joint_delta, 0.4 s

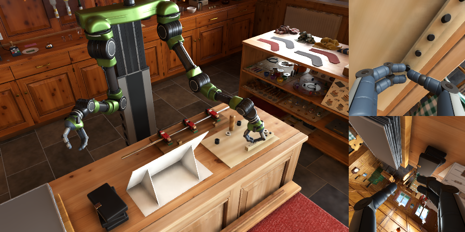R joints 50 -10 136 1 -38 -145, 434 -556 1146, 77 -32 -55, -9 80 -60, 41, tips 0 -30 145, 12 29 147, -12 29 147. L joints 6 38 56 -18 -57 -151, 744 324 918, 0 0 -100, 86 50 0, 1, tips 0 9 129, 12 -11 131, -12 -7 130. Torso joints 690. Base. Camera 1503 -664 1967, -69 43 -58, 56 83 -6

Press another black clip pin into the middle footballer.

Rt500500501i500500501m500500501 L499497532505473490499t500498499i500503499m500500500 B500500500
